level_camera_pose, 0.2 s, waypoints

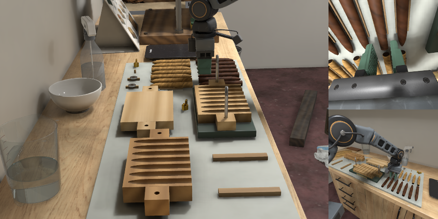R 106 495 1457, 0 100 0, 0 0 -100, 28. Base. Camera 557, -1 40 92, 100 3 0
R526624614500600500500500400028 B500500500

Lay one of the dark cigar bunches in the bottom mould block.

R526625614499600500500500400028
